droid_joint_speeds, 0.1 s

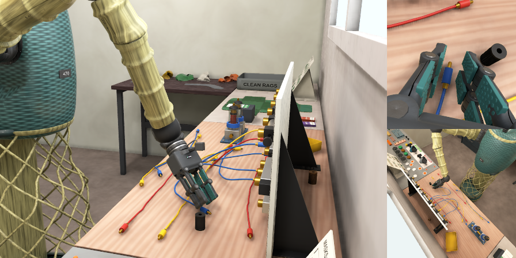R joints 113 14 27 113 45 61 -33, 766 -160 47, 64 -31 -71, -44 -90 0, 26. Torso joints 710. Camera 1089 -1113 527, -34 90 -27, 94 35 0

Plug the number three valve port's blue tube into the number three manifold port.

[-0.09, -0.01, -0.02, -0.06, -0.07, 0.00, 0.05, 0.77, 0.000]
